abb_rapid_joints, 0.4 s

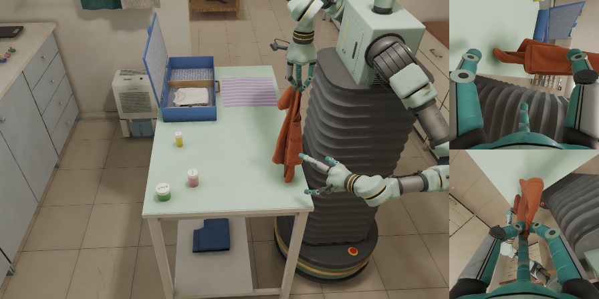R joints 118 -18 -88 77 -94 104 37, 336 221 1252, -2 4 -100, -90 -43 0, 0, tips 0 -4 147, 3 9 147, -10 3 149. L joints -43 36 31 117 -85 73 -73, 266 319 974, 54 -77 -34, 58 5 81, 142, tips 0 83 146, 71 -41 147, -71 -41 146. Torso joints 496. Base. Camera 616 1196 1855, -4 -75 -66, -100 5 -1
T_ROB_R: MoveAbsJ [118.2,-18.4,-88.3,76.9,-94.3,104.4,37.4], vmax, fine, tool0;
T_ROB_R: g_MoveTo 0.3;
T_ROB_R: Set_thumb [0.0,-4.4,147.2];
T_ROB_R: Set_index [3.5,9.1,146.7];
T_ROB_R: Set_middle [-9.7,3.5,148.9];
T_ROB_L: MoveAbsJ [-42.9,35.9,31.5,116.6,-85.2,73.1,-73.1], vmax, fine, tool0;
T_ROB_L: g_MoveTo 142.1;
T_ROB_L: Set_thumb [0.0,82.5,146.3];
T_ROB_L: Set_index [71.1,-41.1,146.5];
T_ROB_L: Set_middle [-70.9,-41.0,146.4];
Set_torso [496.1];
Set_base [0.0,0.0,0.0];

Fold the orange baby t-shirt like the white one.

T_ROB_R: MoveAbsJ [118.9,-18.3,-87.9,76.3,-94.0,105.1,36.7], vmax, fine, tool0;
T_ROB_R: g_MoveTo 49.5;
T_ROB_R: Set_thumb [0.0,27.1,123.2];
T_ROB_R: Set_index [-29.5,-16.4,110.2];
T_ROB_R: Set_middle [31.1,-17.8,108.8];
T_ROB_L: MoveAbsJ [-43.0,35.8,31.5,116.6,-85.2,73.0,-73.1], vmax, fine, tool0;
T_ROB_L: Set_thumb [0.0,82.4,146.3];
T_ROB_L: Set_index [70.6,-41.1,146.4];
T_ROB_L: Set_middle [-70.8,-41.0,146.5];
Set_base [0.1,0.2,0.0];
